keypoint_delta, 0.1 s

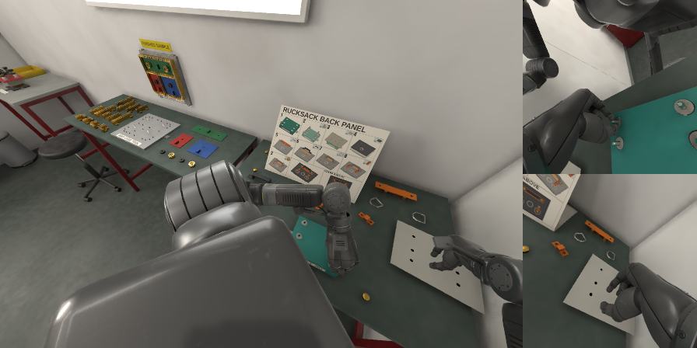R 479 517 146, 0 100 0, 60 0 80, 10, tips 15 29 124, 15 65 125, 7 44 75, -10 40 66, -22 40 59. L 220 575 152, 25 97 -5, 12 2 99, 1, tips 15 -35 125, 16 -58 126, 6 -44 71, -10 -40 63, -21 -39 57. Base. Head 67 48. Camera 1474, 0 74 67, 100 0 0

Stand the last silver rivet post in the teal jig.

R500500500t500500500i500500501m500500500r500500500l500500499 L499496500502500508500500493t500507500i499494500m500500501r500500500l500500501 B500500500
